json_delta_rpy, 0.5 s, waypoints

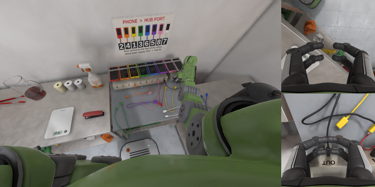R 593 -487 29, 7 0 -100, 0 100 0, 0, tips 18 -5 129, 18 4 129, -18 11 130, -18 -11 130. L 175 554 104, 0 0 -100, -71 71 0, 21, tips 18 18 131, 18 -18 130, -18 -19 130, -18 19 131. Base. Camera 98 -14 740, 52 -11 -85, -20 -98 0

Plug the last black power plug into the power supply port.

{"right": {"position": {"x": 11.9, "y": -0.1, "z": 3.5}, "rotation": {"roll": 0.0, "pitch": 0.1, "yaw": 0.0}, "thumb": {"thumb_x": 0.2, "thumb_y": 21.3, "thumb_z": -18.5}, "index": {"index_x": 0.0, "index_y": -31.6, "index_z": -31.1}, "middle": {"middle_x": 0.0, "middle_y": -33.2, "middle_z": -30.1}, "ring": {"ring_x": 0.0, "ring_y": 32.9, "ring_z": -30.8}}, "left": {"position": {"x": 0.8, "y": -0.3, "z": 0.1}, "rotation": {"roll": -0.1, "pitch": 0.0, "yaw": 0.0}, "grip": 0.16, "thumb": {"thumb_x": 0.0, "thumb_y": -0.8, "thumb_z": -0.6}, "index": {"index_x": 0.0, "index_y": -0.1, "index_z": -0.1}, "middle": {"middle_x": 0.0, "middle_y": -0.4, "middle_z": -0.1}, "ring": {"ring_x": 0.0, "ring_y": 0.8, "ring_z": -0.1}}, "base": {"forward": 0.5, "left": 0.4, "turn_left": 0.0}}
